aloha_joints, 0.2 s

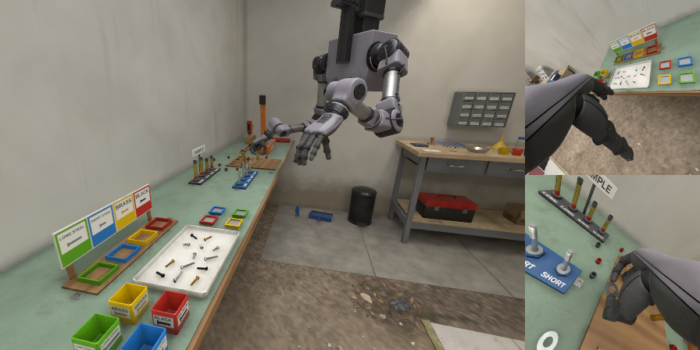R joints -18 11 104 -17 -60 50, 368 -390 91, 0 0 -100, 77 -63 0, 13, tips 15 27 108, 23 65 109, 5 45 65, -12 42 57, -28 39 52. L joints 25 25 91 25 -79 1, 593 424 283, 0 0 -100, -100 0 0, 96, tips 15 12 123, 26 -105 124, 5 -106 125, -16 -106 122, -40 -102 103. Torso joints 647. Base. Camera 1080 1004 464, -45 -84 -31, -88 47 2
[0.429, 0.433, 1.594, 0.432, -1.375, 0.010, 1.00, 0.015, 0.012, 0.123, 0.026, -0.105, 0.124, 0.005, -0.106, 0.125, -0.016, -0.106, 0.122, -0.040, -0.102, 0.103, -0.307, 0.193, 1.813, -0.299, -1.046, 0.881, 0.14, 0.015, 0.027, 0.108, 0.023, 0.065, 0.109, 0.005, 0.045, 0.065, -0.012, 0.042, 0.057, -0.028, 0.039, 0.052, 0.647, 0.000, 0.000, 0.000]

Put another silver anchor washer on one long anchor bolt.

[0.429, 0.433, 1.594, 0.431, -1.375, 0.010, 1.00, 0.015, 0.012, 0.123, 0.026, -0.105, 0.124, 0.005, -0.106, 0.125, -0.016, -0.106, 0.122, -0.040, -0.102, 0.103, -0.309, 0.201, 1.848, -0.286, -1.081, 0.871, 0.00, 0.016, 0.030, 0.107, 0.023, 0.062, 0.108, 0.005, 0.044, 0.064, -0.012, 0.042, 0.057, -0.027, 0.039, 0.053, 0.647, 0.000, 0.000, 0.000]
